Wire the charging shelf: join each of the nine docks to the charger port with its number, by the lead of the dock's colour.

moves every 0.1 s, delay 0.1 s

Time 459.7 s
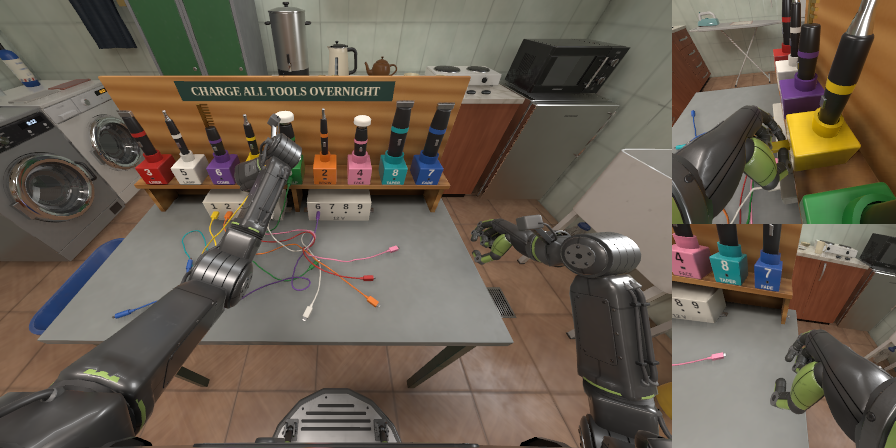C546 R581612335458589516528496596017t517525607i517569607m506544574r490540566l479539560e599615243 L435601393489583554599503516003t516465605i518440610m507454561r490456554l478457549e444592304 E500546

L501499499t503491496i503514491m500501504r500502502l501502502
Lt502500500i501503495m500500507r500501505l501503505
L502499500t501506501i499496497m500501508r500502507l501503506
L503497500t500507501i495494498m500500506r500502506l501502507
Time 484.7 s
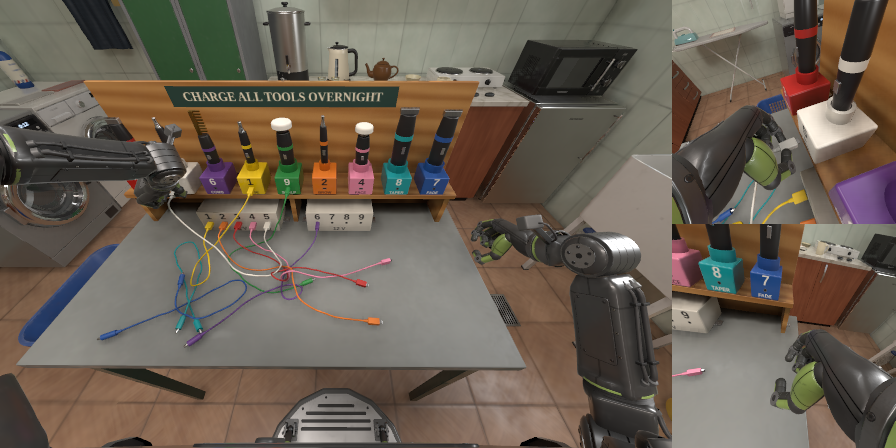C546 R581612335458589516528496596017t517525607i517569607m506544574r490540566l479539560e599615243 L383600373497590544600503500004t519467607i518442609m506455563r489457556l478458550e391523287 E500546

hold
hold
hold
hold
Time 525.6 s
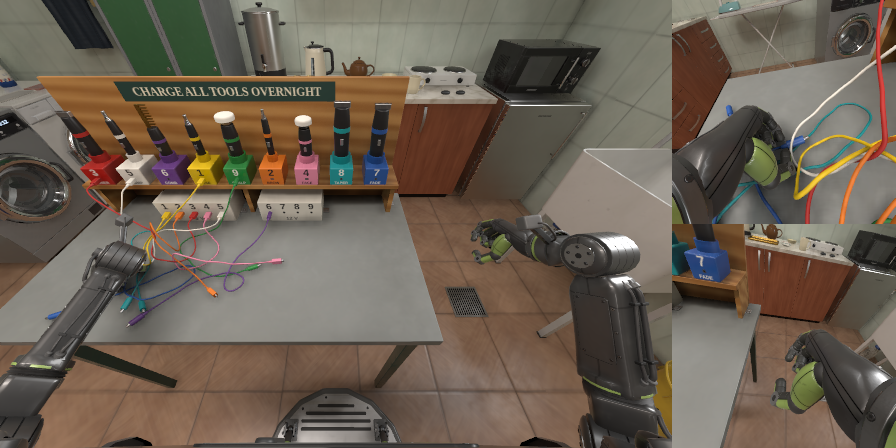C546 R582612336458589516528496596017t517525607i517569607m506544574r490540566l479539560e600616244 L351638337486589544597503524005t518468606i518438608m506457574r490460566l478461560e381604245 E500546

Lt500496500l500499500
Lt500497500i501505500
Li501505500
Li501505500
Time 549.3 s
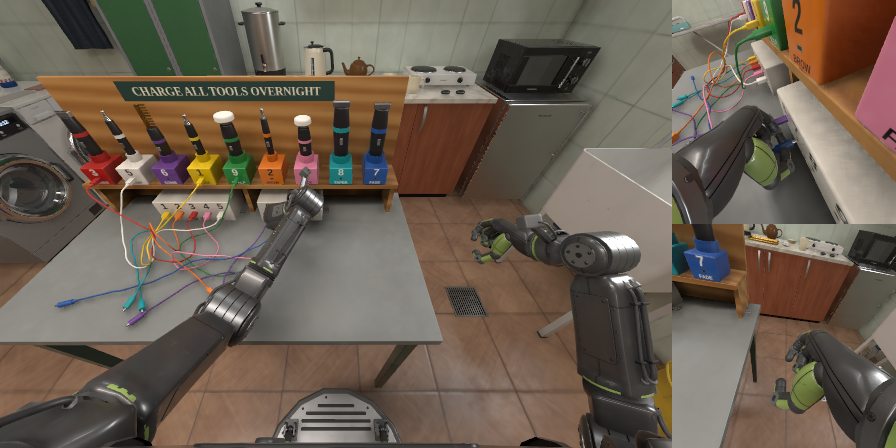C546 R581611336458589516528496596017t517525607i517569607m506544574r490540566l479539560e599615244 L451632383498591542600504495001t518465606i519444608m507455562r490456556l478458551e446607293 E500546

L500496498
L500496492
L499499489
L499499489t502483490i504517488r500500499
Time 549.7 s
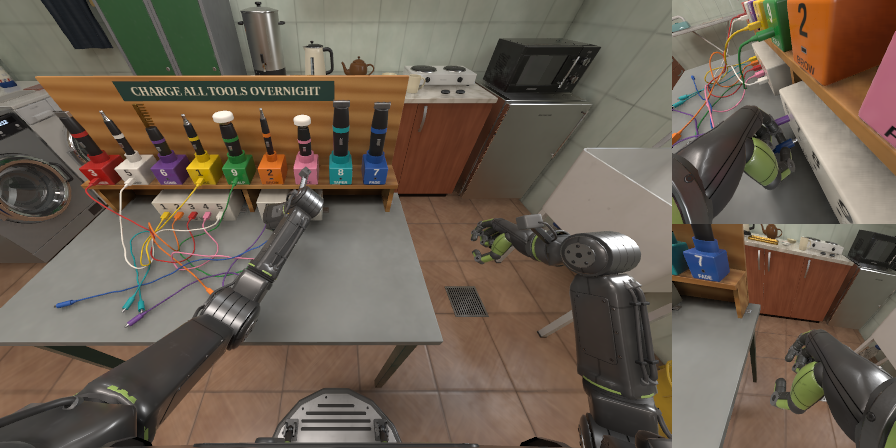C546 R581611335458589516528496596017t517525607i517569607m506544574r490540566l479539560e599615243 L451632380498590543600504495000t519465606i519444608m507455562r490456556l478458551e445609291 E500546

Lt502487493i503514491m500500499r500500498l500500499
L499499497t501491496i502510494
Lr499500500
hold
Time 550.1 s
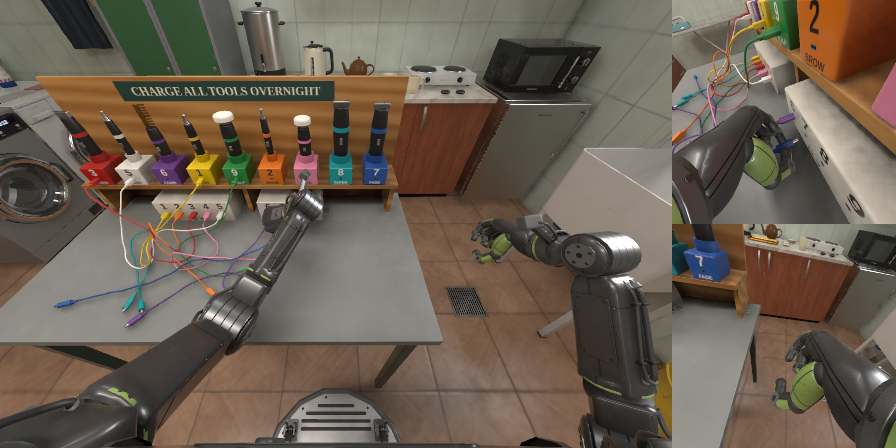C546 R581611335458589516528496596017t517525607i517569607m506544574r490540566l479539560e599615243 L451631379498590543600504495001t519466606i519444608m507455562r490457555l478458550e445610290 E500546

hold
hold
hold
L500499502500497500500e500493506
L500499505500494499500e502488510
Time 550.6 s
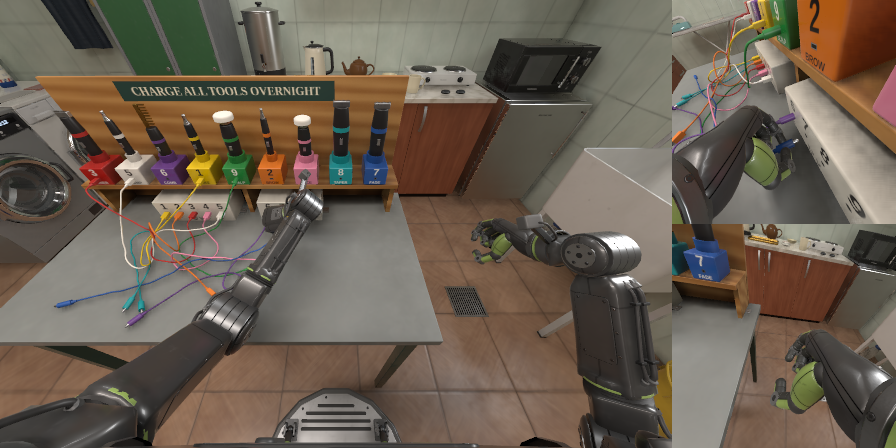C546 R581611335458589516528496596017t517525607i517569607m506544574r490540566l479539560e599615243 L451632379497590543600505497001t519466606i519444608m507455562r489457555l478458550e445609291 E500546

L500498505500494499500e504488510
L501499504500495499500e504490509
L500498504e502492508
L500498503500499500500e499493506
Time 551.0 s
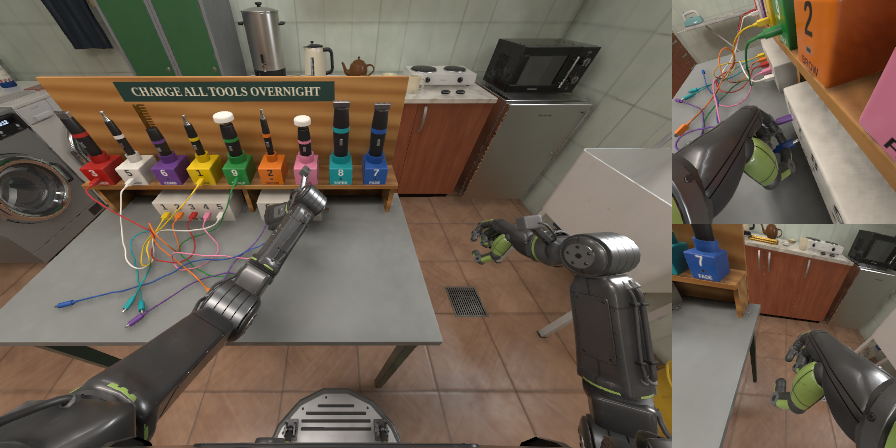C546 R581612335458589516528496596017t517525607i517569607m506544574r490540566l479539560e599616243 L452632382495591542600503504001t519466606i519444608m507455562r489457555l478458550e446604295 E500546

L500497502e498494505
L500497500e498496504
L500498500e498498502
L499500500
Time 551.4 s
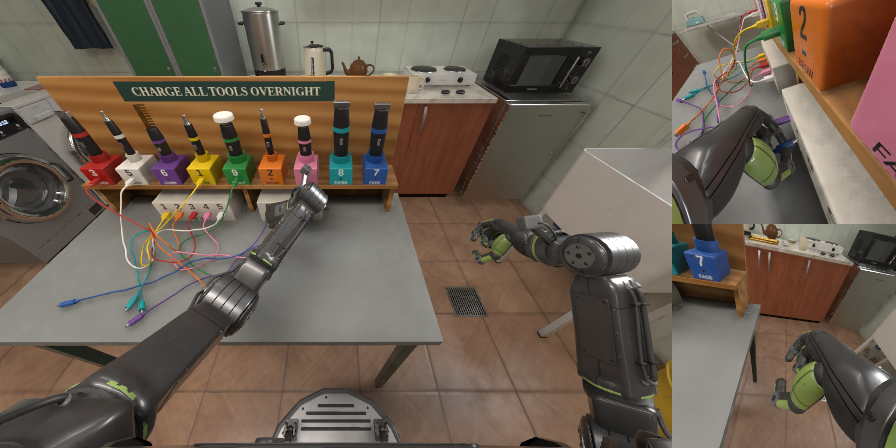C546 R581611335458589516528496596017t517525607i517569607m506544574r490540566l479539560e599615243 L452631382495590542600504504001t519466606i519444608m507455562r489457555l478458550e445603296 E500546

L498502500t501488494i503513492m500500501l501500501
L497503500t501486492i503514490
L497503500t501490495i502511493
L497502499i502510494
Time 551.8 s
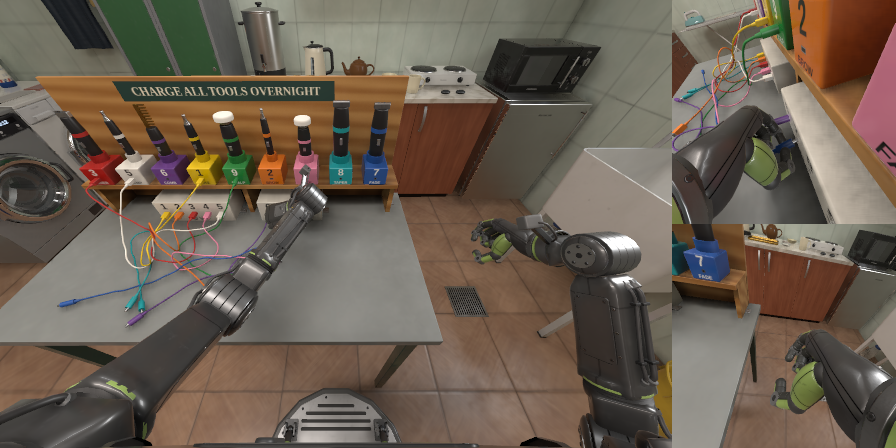C546 R581611335458589516528496596017t517525607i517569607m506544574r490540566l479539560e599615243 L451632383495590542600504504001t518465606i520444608m507455562r489457556l478458551e444603296 E500546

L499500500t501490495i500512493
L502497500t501487494i499514491
L501495500500499500500t502488494i501513492
L502494501t502487494i500514491
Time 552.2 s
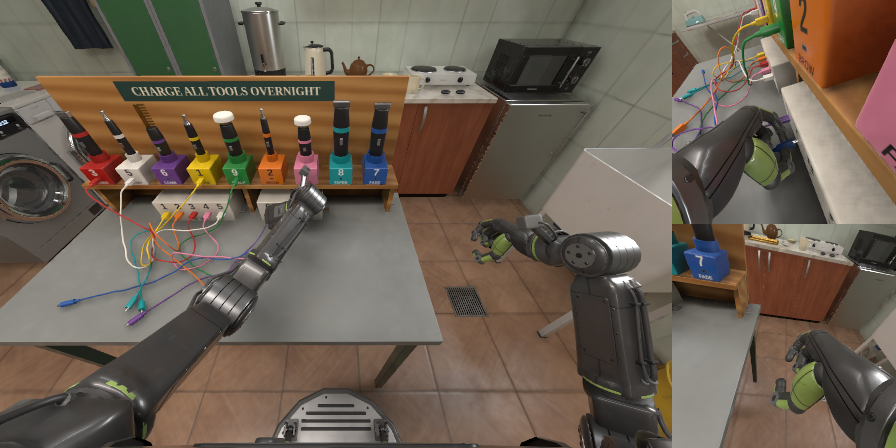C546 R581611335458589516528496596017t517525607i517569607m506544574r490540566l479539560e599615243 L451632383495590542600504505001t518465606i519444608m507455562r489457556l478458551e445603296 E500546

L501496502500499500500t503485492i503515490
L499498502500499500500t503483490i504517488
L499498501t503481489i504519487
Lt503479487i505520485
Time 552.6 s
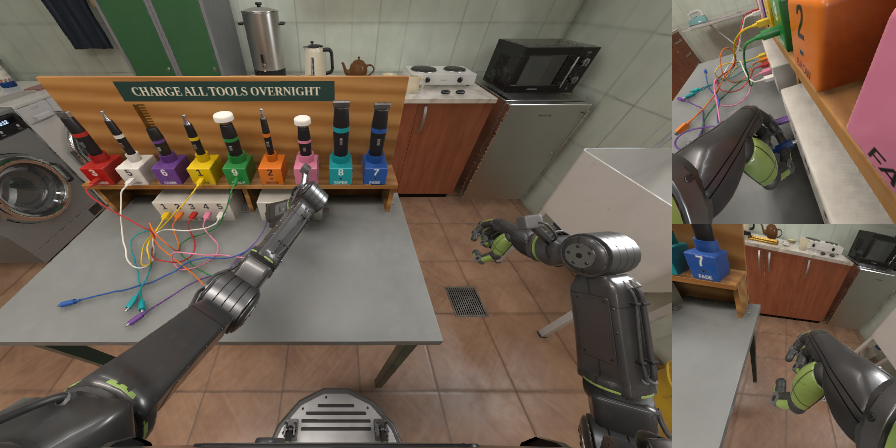C546 R581611335458589516528496596017t517525607i517569607m506544574r490540566l479539560e599615244 L452631383494591542600504506001t518465606i519444608m507455562r489457556l478458551e446602297 E500546

hold
hold
L500497502501499500500t504476484i506523482
L500496503501498500500i506523481
L501495505501497500500
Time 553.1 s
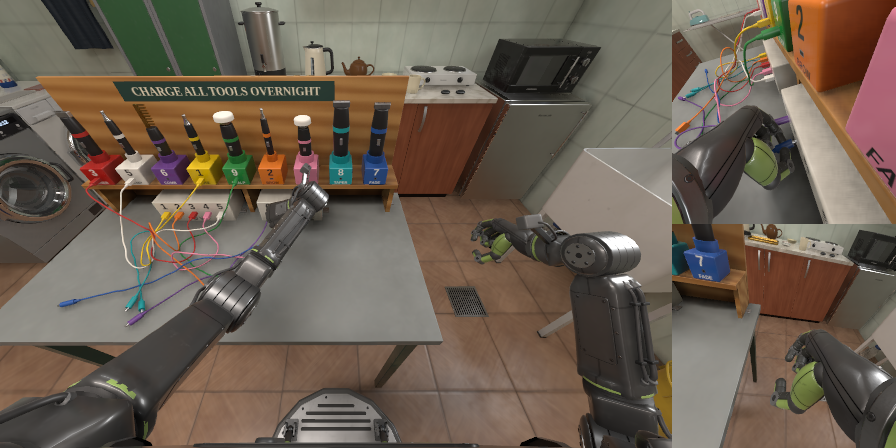C546 R581611335458589516528496596017t517525607i517569607m506544574r490540566l479539560e599615244 L452631384493590542600504508000t518465606i519444608m507455562r489457556l478458551e446601298 E500546

L501495507501496500500t504476484e505487509
L499496507501500500500e499490508
L498497508501503500500e495494504
L499499508501501499500e500492507
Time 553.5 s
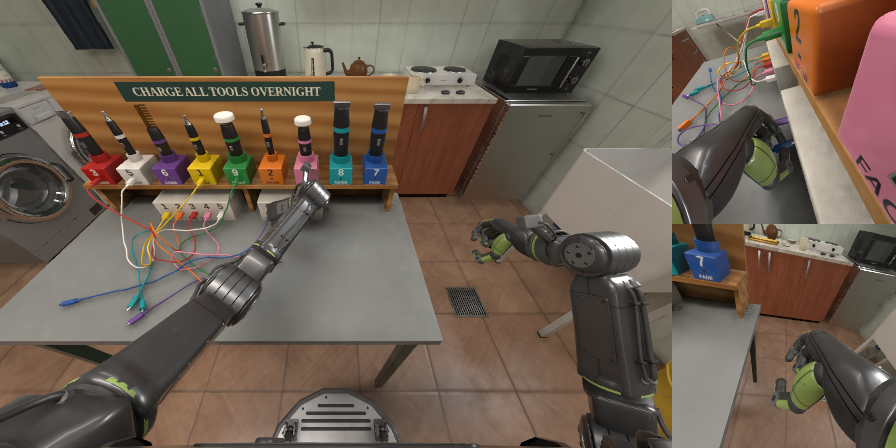C546 R581611336458589516528496596017t517525607i517569607m506544574r490540566l479539560e599616244 L452631385492590542599504509000t516464606i519444608m507455562r489457556l478458551e446599300 E500546

L500499509501496499500e506486509
L501499510501493500500e512482511
L502498510501493500500e514481511
L501497509500498500500e505488506
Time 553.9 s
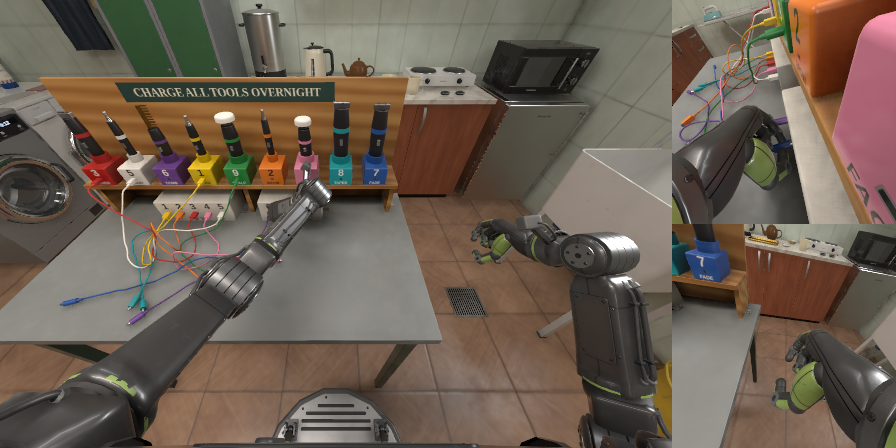C546 R581611336458589517528496596017t517525607i517569607m506544574r490540566l479539560e599616245 L452632386489590542598504518000t514464605i518443608m507455562r489457556l478458551e449594303 E500546

L500497508500504500500e495496503
L499498508501505500500
hold
L500498508
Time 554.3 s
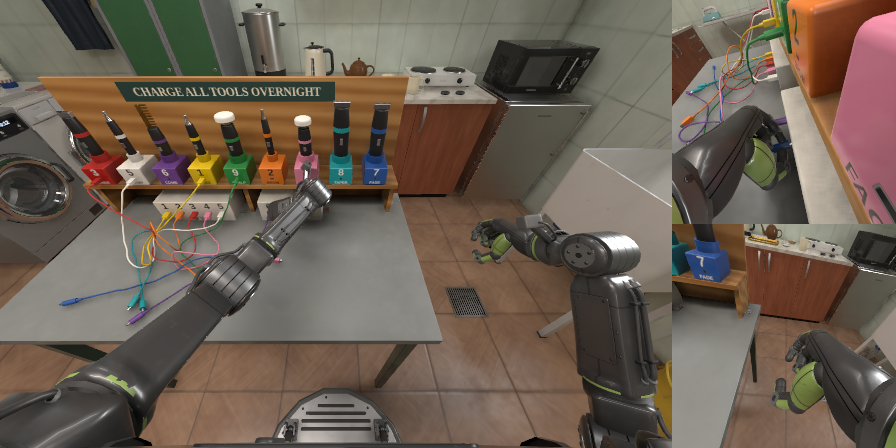C546 R581611336458589517528496596017t517525607i517569607m506544574r490540566l479539560e599616245 L452631386490590542599504514000t514464605i518443608m507455562r489457556l478458551e446595303 E500546

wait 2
L500498506500501499500
L499498503500502499500
L498498501500504500500
L498498499500504500500
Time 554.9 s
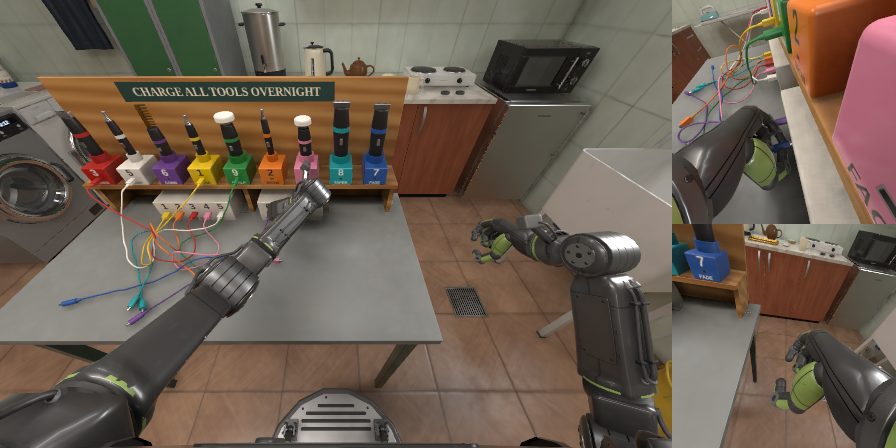C546 R581611336458589516528496596017t517525607i517569607m506544574r490540566l479539560e599615244 L452631385492590542599503513000t514464605i519444608m507455562r489457556l478458551e444596302 E500546

L498498499500503500500
L498498499t506476483
hold
L499498499
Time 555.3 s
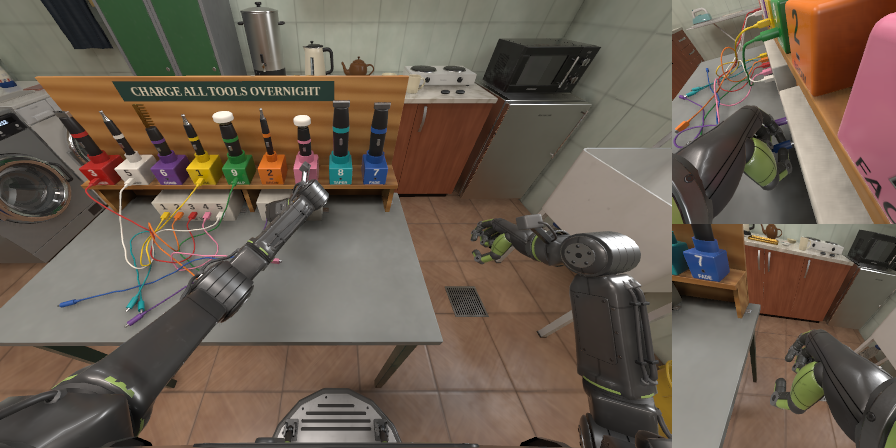C546 R581611335458589516528496596017t517525607i517569607m506544574r490540566l479539560e599615243 L451631384493590542600504509000t515464605i519444608m507455562r489457556l478458551e442598300 E500546

hold
Lt505478485i505523483
Lt504484490i504517489
Lt501494497i501506497
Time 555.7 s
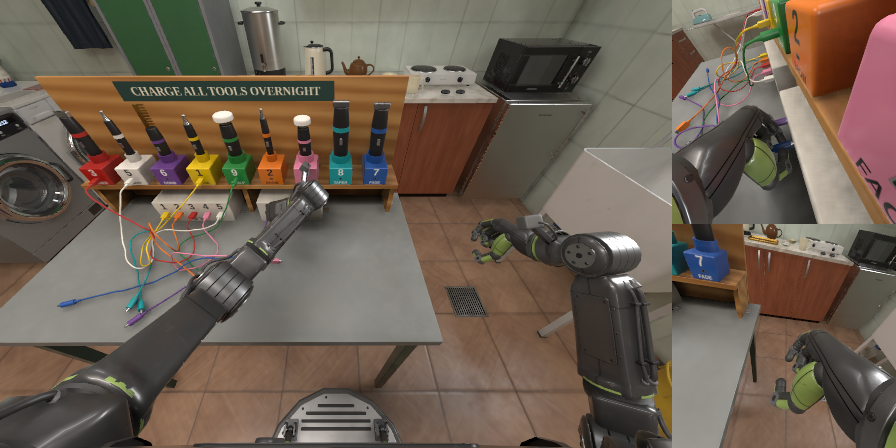C546 R581611335458589516528496596017t517525607i517569607m506544574r490540566l479539560e599615243 L451631384493590542600504509000t515464606i519444608m507455562r489457556l478458551e442598300 E500546

Lt500501500i500499500
L500499499t500503500i500497500
Lt500505500i499496499
L500498497t501508502i499493499m500501505r500502504l500502504
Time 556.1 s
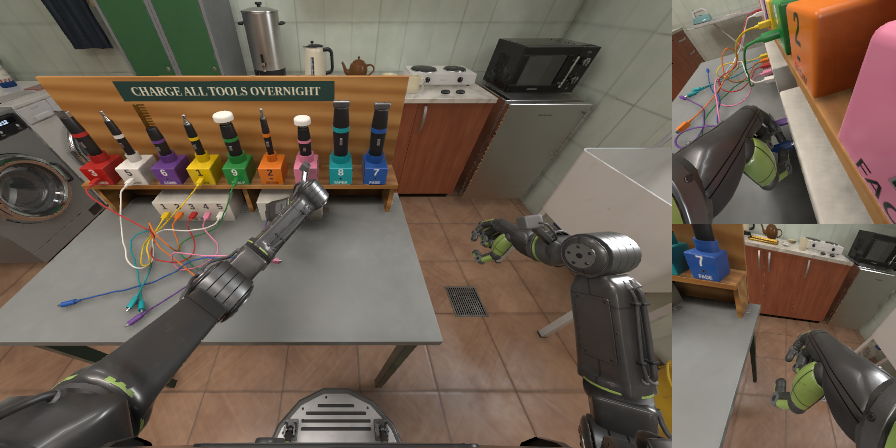C546 R581611335458589516528496596017t517525607i517569607m506544574r490540566l479539560e599615243 L451631384493590542600504509004t515466606i518441608m507455562r489457556l478458551e443597300 E500546

L501497495t502505500i499493499m500502507r500501503l500501503
L500497496t502501500i499496500m499501508r501502506l501502506
L498498498i500499500m499500506r501501503
Lt501499500i500501500m500500505r500500502l500500503
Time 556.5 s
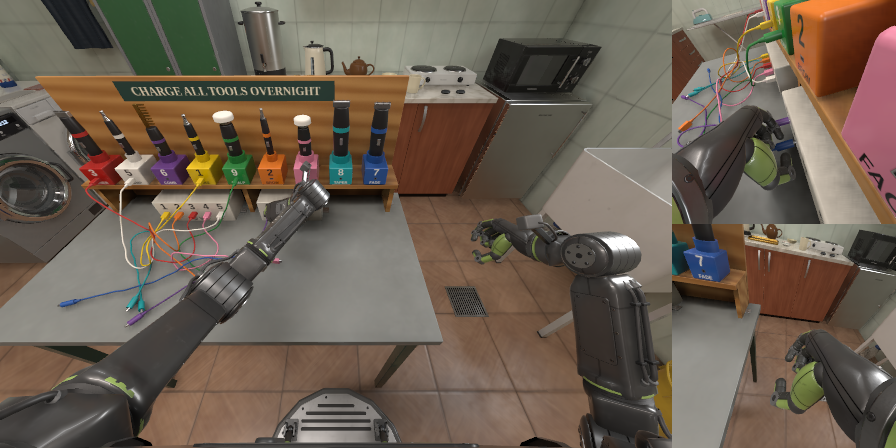C546 R581611335458589516528496596017t517525607i517569607m506544574r490540566l479539560e599615243 L452630383493590543600504509011t516472606i517434608m506456570r490459561l478460555e442598300 E500546

Lm500500502r500502503l500500502
Lt501495500i501505500m500500502r500501504l500500503
Lr500501504
Li500505500
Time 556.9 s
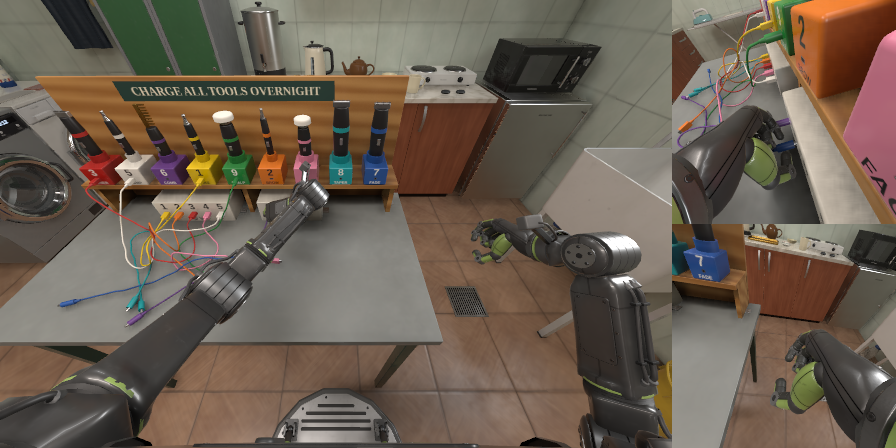C546 R581611335458589516528496596017t517525607i517569607m506544574r490540566l479539560e599615243 L452630383493590542600504509007t517469606i518437608m506457574r490460565l478461559e442598300 E500546

Li500505500
Li500505500
Lt500499500i501505500
Lt500498500i500500499
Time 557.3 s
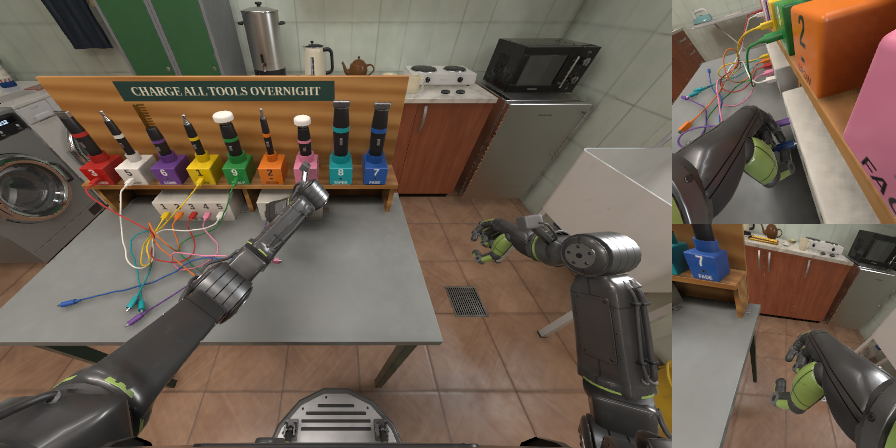C546 R581611335458589516528496596017t517525607i517569607m506544574r490540566l479539560e599615243 L452630383493590542600504509002t518466606i518442608m506457574r490460566l478461560e442598300 E500546

Lt499500500i500501499
Lt501491495i502510494m500500499r500500499l501500499
Lt502482489i504519488m500500497r500500497l501500497
Lt504475482i506525481
Lt503477484i505523483m500500497r500500497
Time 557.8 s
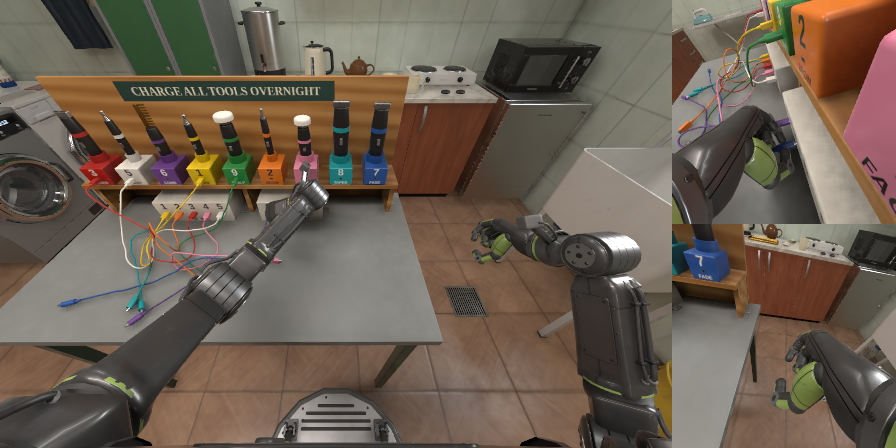C546 R581611335458589516528496596017t517525607i517569607m506544574r490540566l479539560e599615243 L452630383493590542600504509001t518465606i519442608m506456572r490460564l479460558e442598300 E500546

Lt502479487i504521486m500500497r500500497l501500498
Lt502482489i504518488m500500497l501500498
Lt502480487i504520486m500500497r500500497l501500498
Lt504475481i506524480m500500497r500500497l500500498
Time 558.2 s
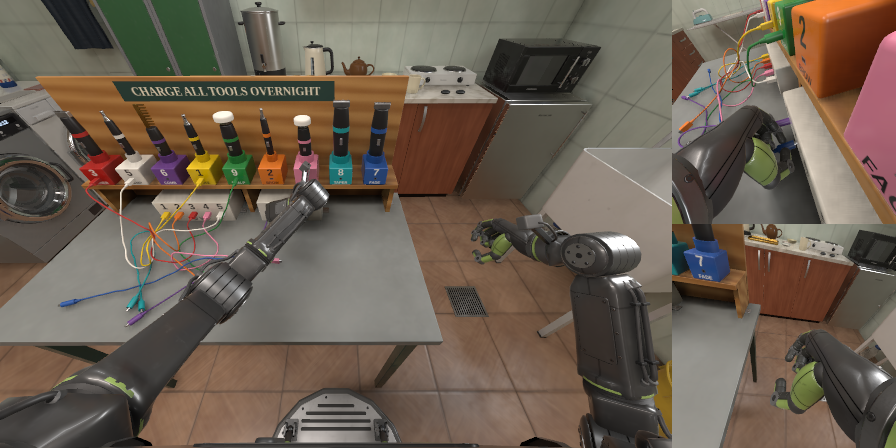C546 R581611335458589516528496596017t517525607i517569607m506544574r490540566l479539560e599615243 L452630383493590543600504509001t518465607i518443609m506456569r490460561l479460556e442598300 E500546

L500499501500502500500i506524481m500500497l500500498
L500499503500503500500t504472478i506526477m500500497r500499497l500500498
L501498505501499500500t504470475i507528474m500500497l500499498
L501497507501495500500m500499498
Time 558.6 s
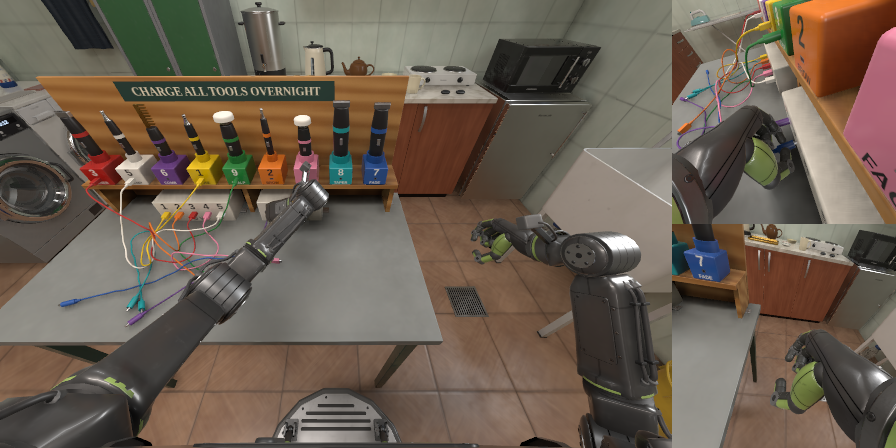C546 R581611335458589516528496596017t517525607i517569607m506544574r490540566l479539560e599615244 L452630384494590542600504507000t518464606i518443609m506456565r490460558l479460553e442598300 E500546

L500497508501500500500t505472478m500499498r500499499l500499499
L498498508500505500500i508530473r499498499l500499499
L497500507500501499500
L498501506501493499500
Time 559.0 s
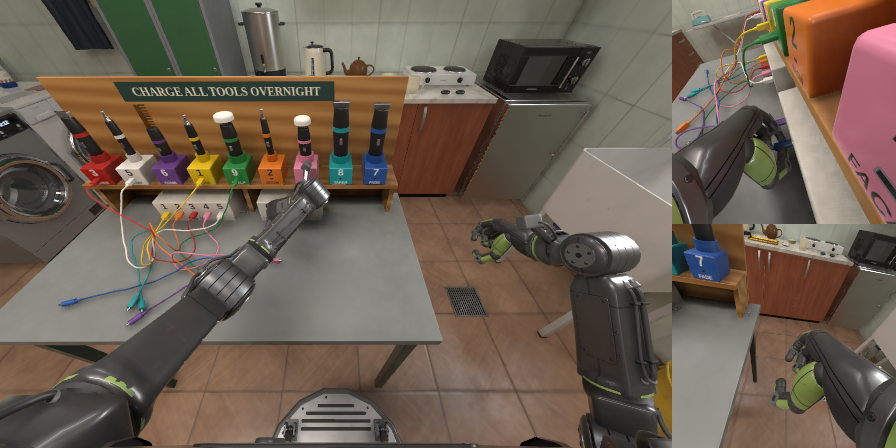C546 R581611336458589516528496596017t517525607i517569607m506544574r490540566l479539560e599615244 L452630386494590542600504507000t515462605i518441609m506455563r490458556l478459551e444596301 E500546

L500501507501489500500e517481510
L501500508501490500500t508475480r500499500e516478511
L499499507501498500500e502488507
L497499506500505500500t508475480i508532474e489496503
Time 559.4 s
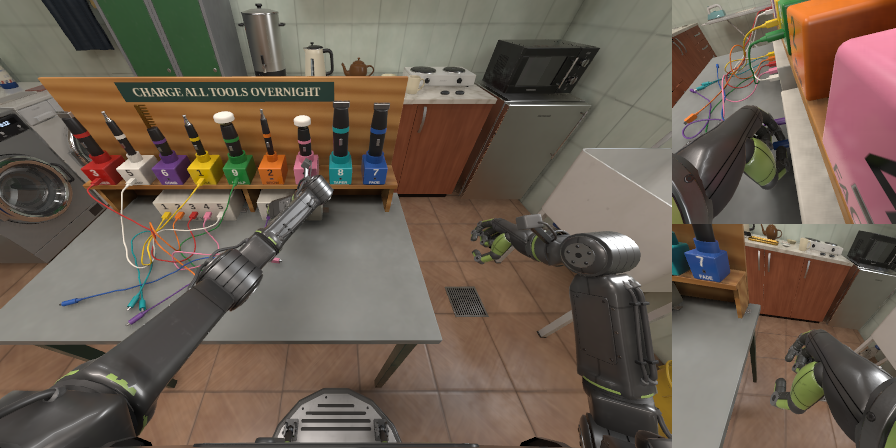C546 R581611336458589517528496596017t517525607i517569607m506544574r490540566l479539560e599616244 L452631387488590542598504520000t514461604i518439608m506455563r490457556l478459551e447591305 E500546

L497499506500505500500
hold
hold
L498499504500501500500
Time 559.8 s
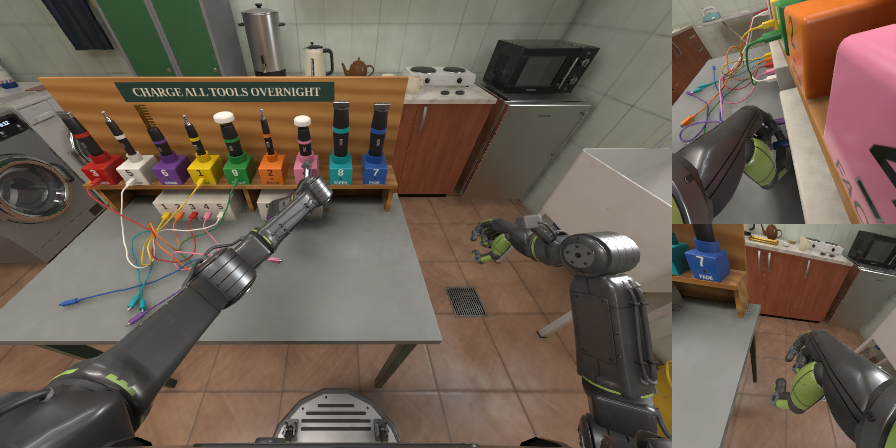C546 R581611336458589516528496596017t517525607i517569607m506544574r490540566l479539560e599616244 L452630387490590542599504515000t514461604i518439608m506455563r490457556l478459551e444592305 E500546

L497499502500502500500
L497499501500504499500
L496498499500506499500
L496498498500504500500
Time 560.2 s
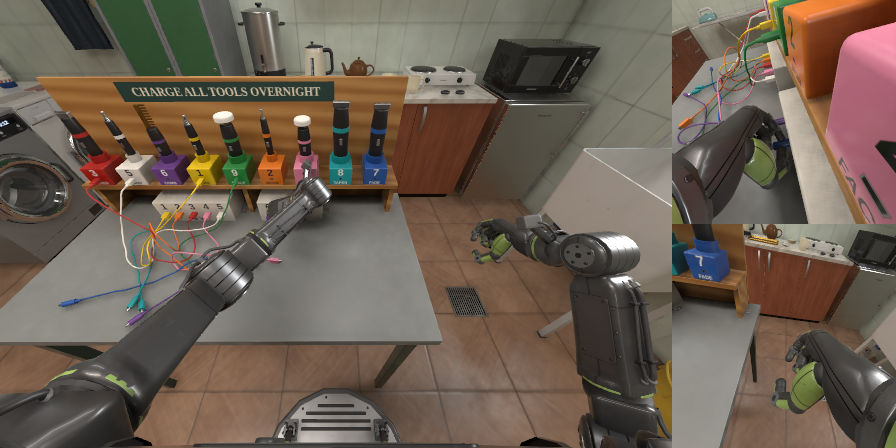C546 R581612336458589516528496596017t517525607i517569607m506544574r490540566l479539560e599615244 L452630386493590543599503510000t515461604i518440608m506455563r490457556l478459551e440594303 E500546

hold
hold
L498498499t505479485i506526482
Lt502492496i502510496
L499499499t500501500i500499500
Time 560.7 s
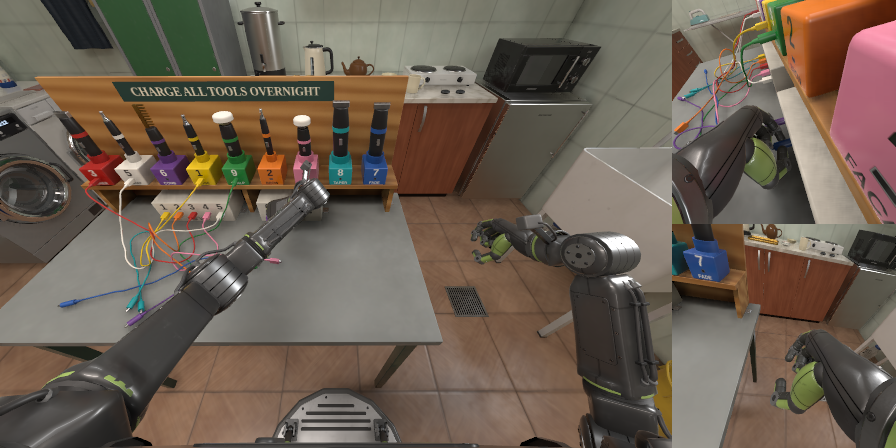C546 R581612335458589516528496596017t517525607i517569607m506544574r490540566l479539560e599615243 L452630385493590543600504508000t515462605i518440609m506455563r490457556l478459551e440594302 E500546

L500498499t500503499i500496499
L501493497t500505500i499494499
L500488493t500503500i499498500m500501503r500501502l500501501
L499484486t500509501i499493500m500501505r500502504l500501504
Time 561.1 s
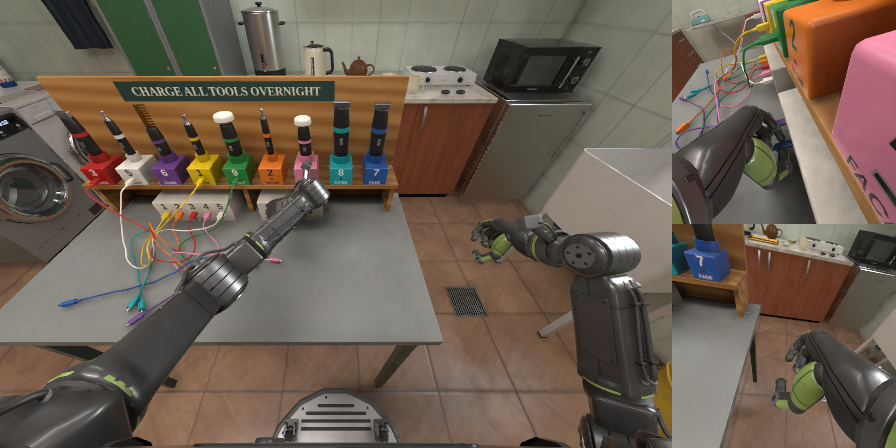C546 R581612335458589516528496596017t517525607i517569607m506544574r490540566l479539560e599615243 L453628384493590543600504508005t516466605i518436608m506455563r490457556l478459551e439595302 E500546

L499484481t501509502m500502507r500501503l500501503
L498487482m500500506r500503504l501502503
L503488486501502500500t501503501i500499500m500500506r500502504l501501504e505515490
L501490487l501501504e525528480
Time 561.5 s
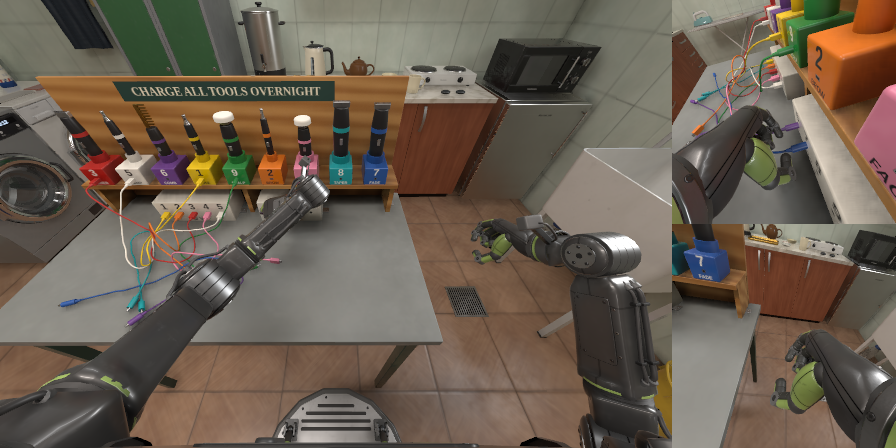C546 R581611335458589516528496596017t517525607i517569607m506544574r490540566l479539560e599615243 L452622378493590543600504507016t516475607i517430608m506457570r490460561l478461555e437599299 E500546

L497492485499500500500m500500503r500500502l500500503e525526480
L496493485r500500502e518517485
L495492485500502500500l500500501e512516485
L489489480501509500500r500499502e497520481
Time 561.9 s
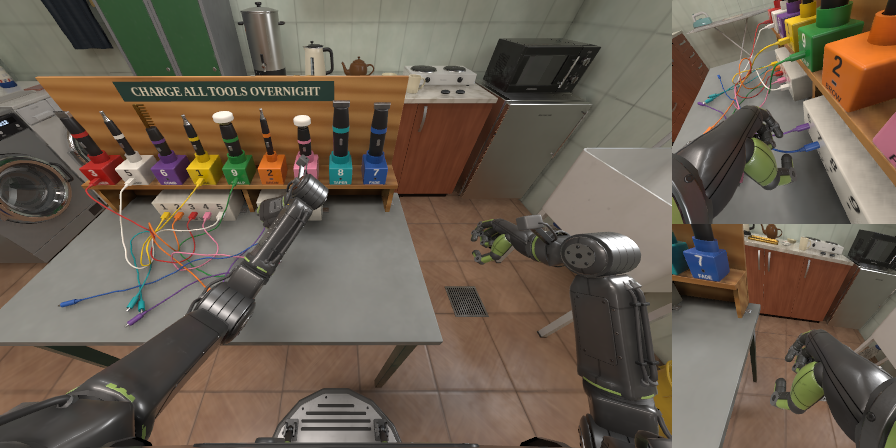C546 R581612335458589516528496596017t517525607i517569607m506544574r490540566l479539560e599615243 L452619372495590543600503506016t517475607i517431608m506457574r490461564l478461559e445608291 E500546

L482488477501514500500e481520479
L479491480500517500500
L480495486500519500500
L480497488500519500500
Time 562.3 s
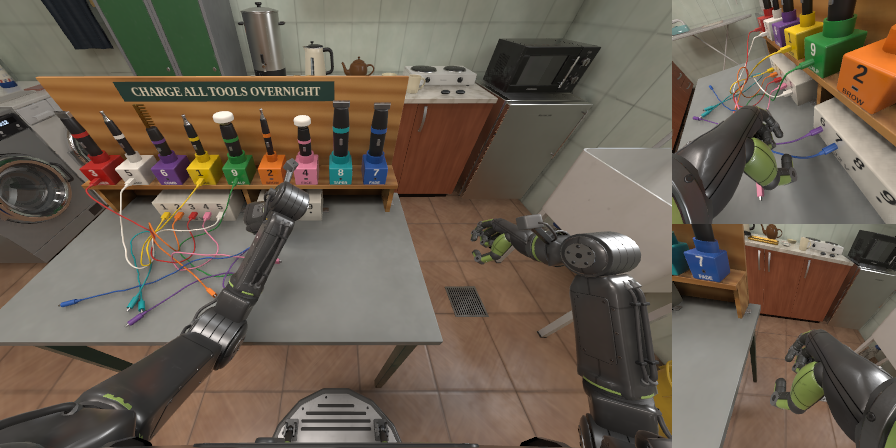C546 R581611335458589516528496596017t517525607i517569607m506544574r490540566l479539560e599615243 L445615363504590543599503484016t517475607i517431608m506457574r490460566l478461559e434616282 E500546

L480496488501519500500
L479495488501519499500
L479495488500519499500
L480496488500519500500
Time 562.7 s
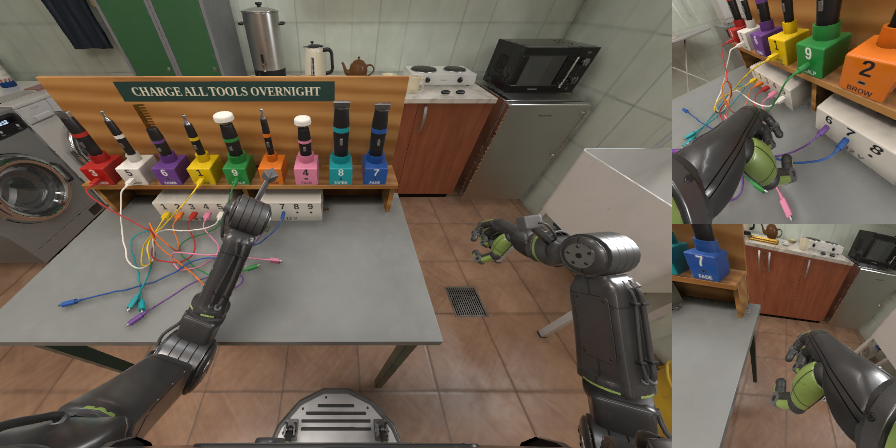C546 R581612335458589516528496596017t517525607i517569607m506544574r490540566l479539560e599615243 L437613358517590541590503456016t517475607i517431608m506457574r490460566l478461559e420619274 E500546

L480496488501519500500e463497479
L479495488501518499500e459493478
L479495488500518499500
L480496488500519499500
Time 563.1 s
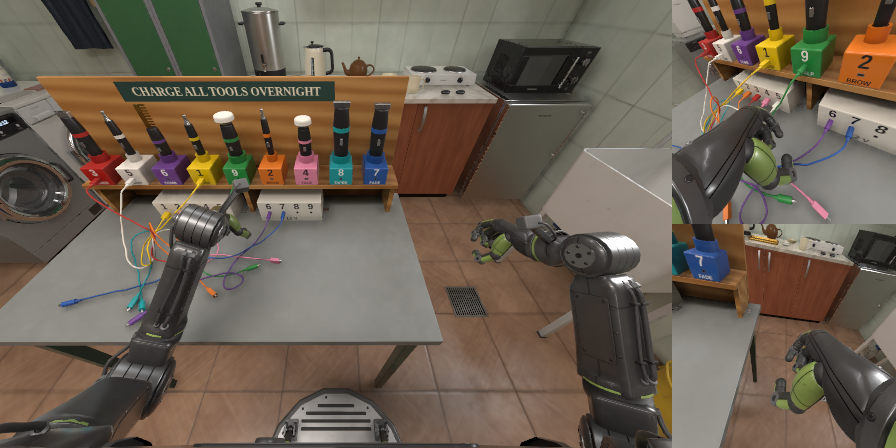C546 R581612336458589516528496596017t517525607i517569607m506544574r490540566l479539560e599615244 L429612353528589535573504432016t517475607i517431608m506457574r490460566l478461559e405617264 E500546

L480496488500520499500
L478497488500519499500
L477499488501519499500
L476501488501519499500
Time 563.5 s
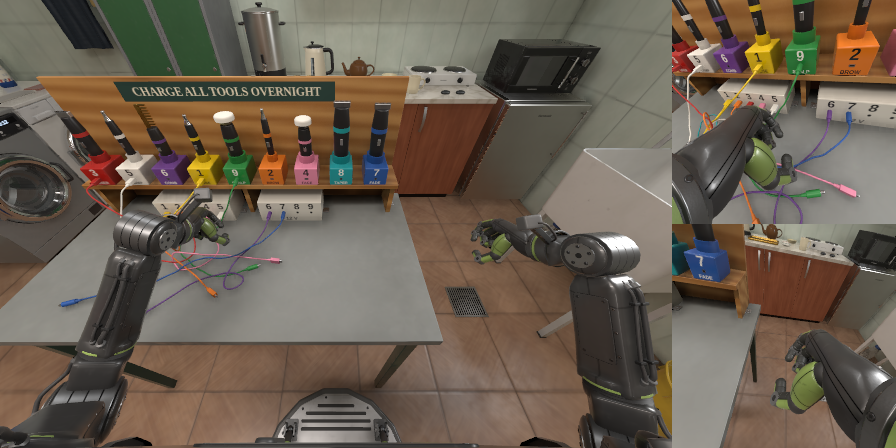C546 R581612336458589516528496596017t517525607i517569607m506544574r490540566l479539560e599616244 L420610348538589525550503414016t517475607i517431608m506457574r490460566l478461559e393613254 E500546

L475502488500519500500
L475504487500519500500
L475504487500519499500
L474504487500519499500
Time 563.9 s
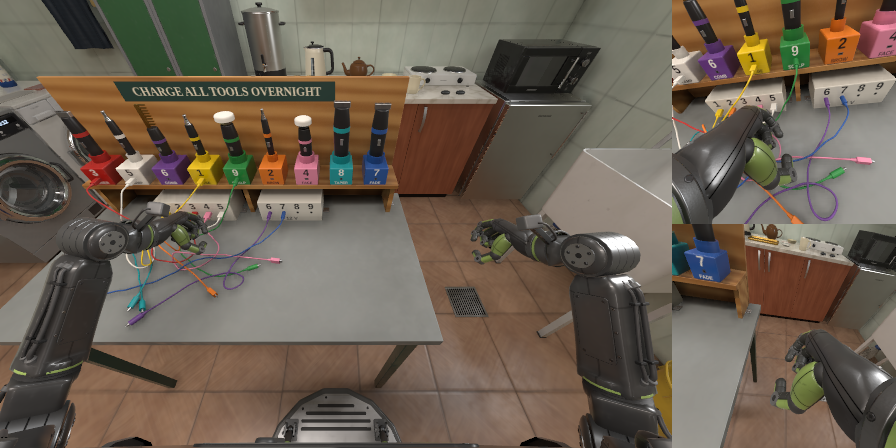C546 R582612336458589516528496596017t517525607i517569607m506544574r490540566l479539560e599616244 L410612342544589514523503403016t517475607i517431608m506457574r490460566l478461559e385608246 E500546

L474504488500519500500
L475504488500519500500
L475504487501519500500
L475504487501519500500
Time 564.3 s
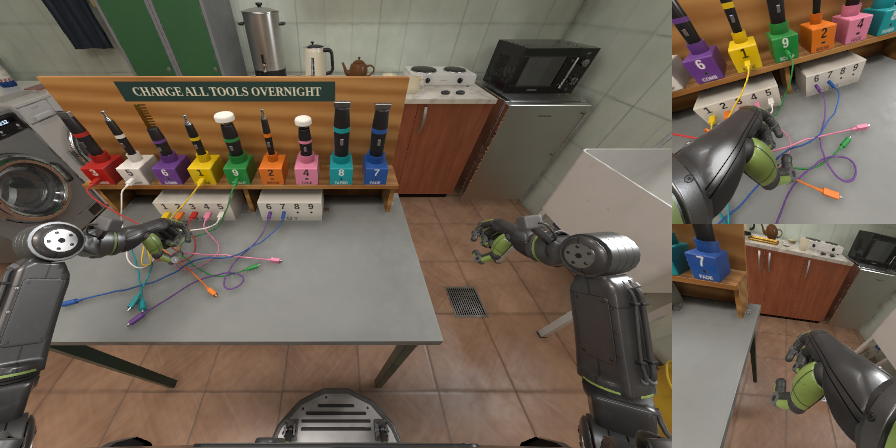C546 R582611336458589516528496596017t517525607i517569607m506544574r490540566l479539560e600616244 L398614337546589500495503400016t517475607i517431608m506457574r490460566l478461559e380603244 E500546

L475504488500519500500
L475505488500520500500
L475505487500520500500
L475504487500519500500
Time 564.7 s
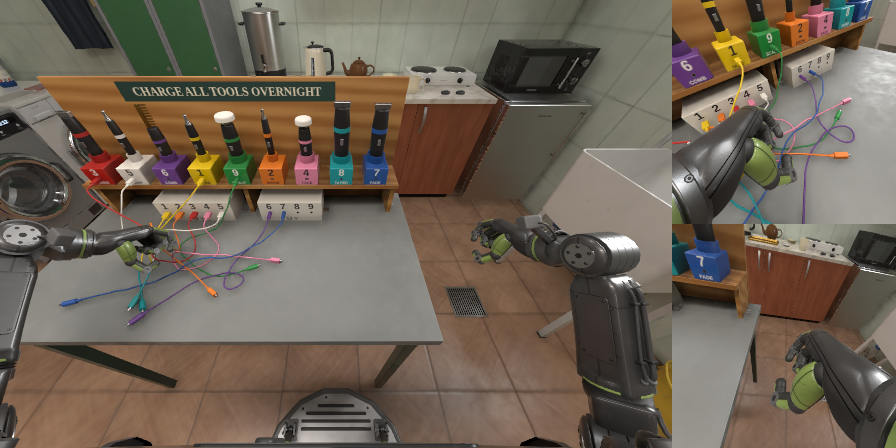C546 R582611336458589516528496596017t517525607i517569607m506544574r490540566l479539560e600616244 L387617331545588488466504406016t517475607i517431608m506457574r490460566l478461559e377597248 E500546

L475504488500519501500
L476505488500519501500
L477506487500519501500
L480509486500518500500
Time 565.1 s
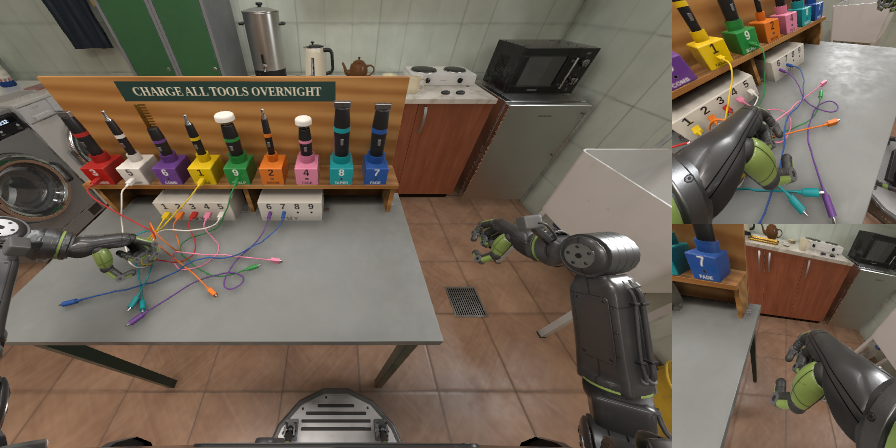C546 R582611336458589516528496596017t517525607i517569607m506544574r490540566l479539560e600616244 L376619325540589475441504420016t517475607i517431608m506457574r490460566l478461559e375590256 E500546

L484513486500515500500e497486512
L493516487500510501500e496492501
L500515490500505501500e498499495
L503509495e500502496
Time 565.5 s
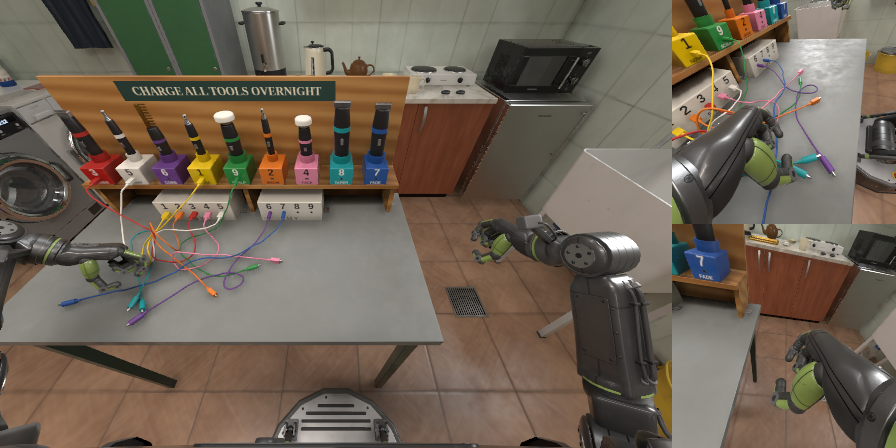C546 R582611335458589516528496596017t517525607i517569607m506544574r490540566l479539560e600615244 L370625319534589468426504433016t517475607i517431608m506457574r490460566l478461559e374587258 E500546

hold
hold
hold
hold
hold
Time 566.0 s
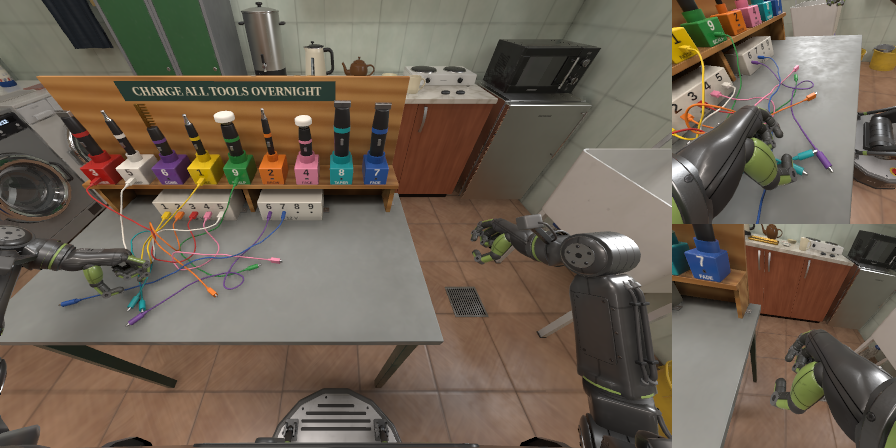C546 R582611336458589516528496596017t517525607i517569607m506544574r490540566l479539560e600615244 L371627319533589468426504433016t517475607i517431608m506457574r490460566l478461559e374587258 E500546

L502498499
hold
hold
L504507493501496500500t500498500i500502500
L507516487501493500500t501496499i501504499
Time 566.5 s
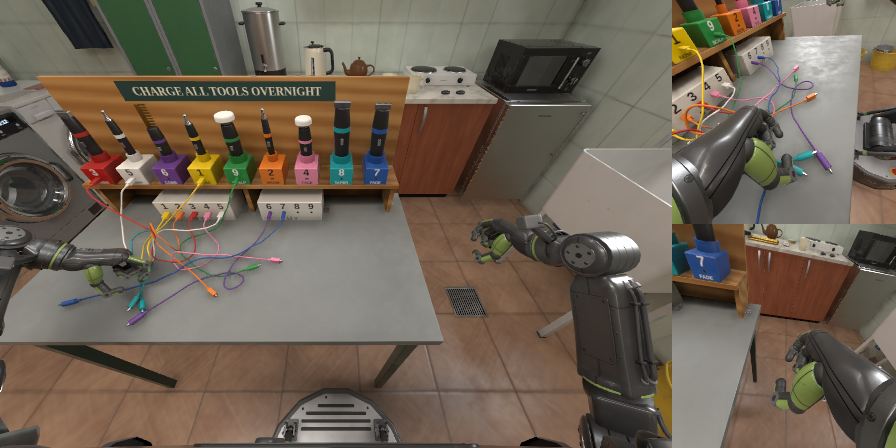C546 R582611335458589516528496596017t517525607i517569607m506544574r490540566l479539560e600615244 L371627319534589469426504432016t517475607i517431608m506457574r490460566l478461559e373588255 E500546

L508519485501491501500t500499500i500501500
L507517486502491501500t501494498i501506498m500500499r500500499l501500499
L505514490501495500500t500501500i499500500m500500501r500500501l501500500
L503512495500498500500i500499500r500500501
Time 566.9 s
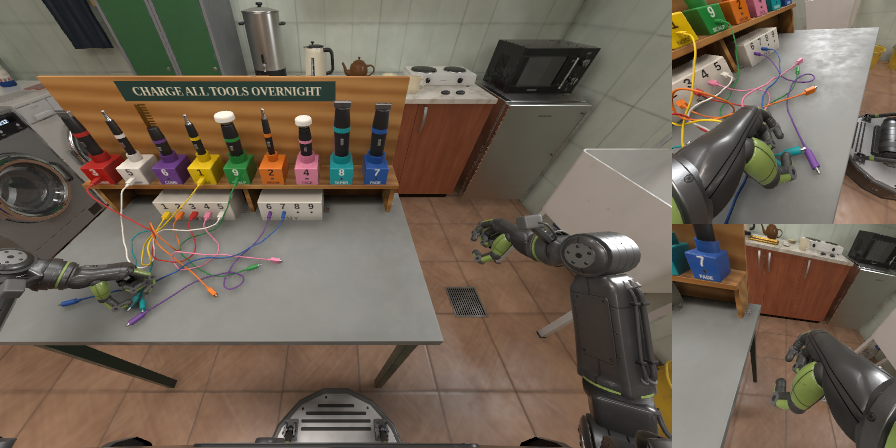C546 R582611336458589516528496596017t517525607i517569607m506544574r490540566l479539560e600615244 L374635313536590474435505424010t517471606i518435607m506457574r490460566l479461559e373592243 E500546

L501511499500499500500m500500501r500500501l500500501
L501510500
hold
L501504498r500500501
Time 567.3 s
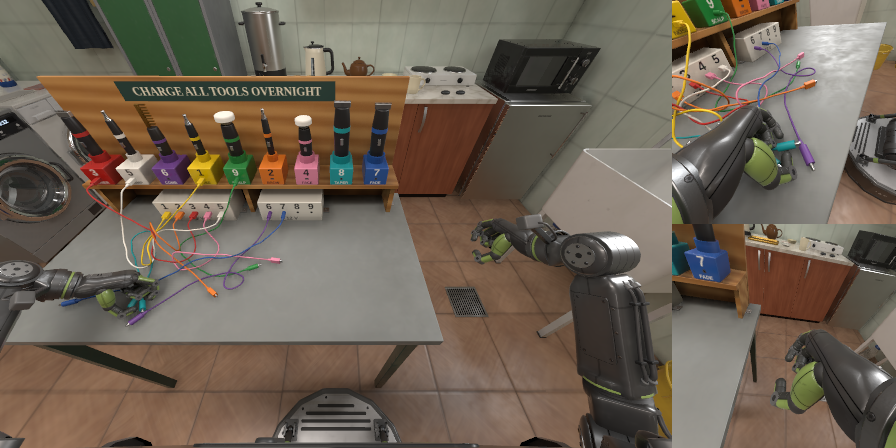C546 R582611336458589516528496596017t517525607i517569607m506544574r490540566l479539560e600615244 L374639313537590475436505423014t518473606i518433607m506457575r490460565l479461560e374594243 E500546

hold
Lt499500501
hold
L501502499500500500500t498500501r500500502
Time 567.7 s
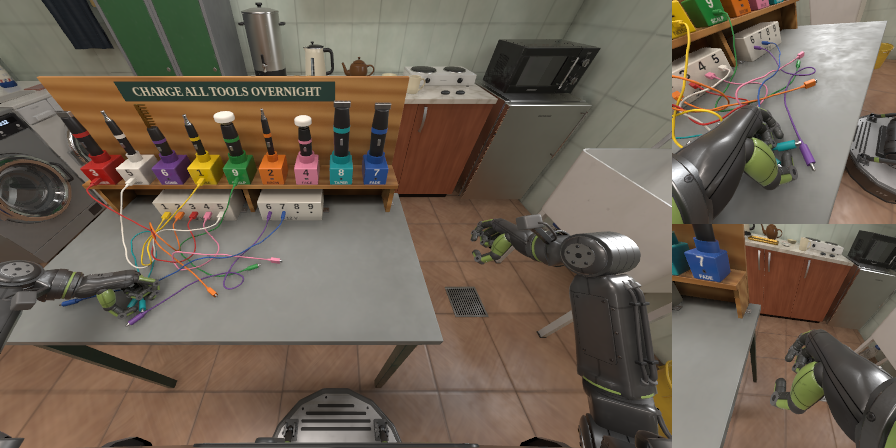C546 R581611336458589516528496596017t517525607i517569607m506544574r490540566l479539560e599616244 L374639313536590475436505423013t518473606i518433607m506457575r490460565l479461560e373593243 E500546

Lt499495501i500505500
L501501499r500500501
L501502499500500499500
Li501505500
